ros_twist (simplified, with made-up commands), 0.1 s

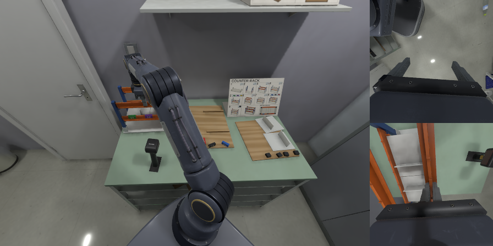R 598 -329 234, 0 -1 -100, -75 67 -1, 6. L 90 441 252, 0 0 -100, -34 94 0, 110. Base. Head -45 48. Camera 27 -55 743, 47 -47 -75, -71 -71 0

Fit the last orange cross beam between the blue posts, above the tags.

right_twist: {linear: {x: 0.000, y: 0.000, z: 0.000}, angular: {x: 0.00, y: 0.00, z: 0.00}}
right_gripper: {position: 0.027}
left_twist: {linear: {x: 0.000, y: 0.000, z: 0.000}, angular: {x: 0.00, y: 0.00, z: 0.00}}
left_gripper: {position: 0.110}
cmd_vel: {linear: {x: 0.000, y: 0.000}, angular: {z: 0.00}}
head: {pan: 0.00, tilt: 0.00}
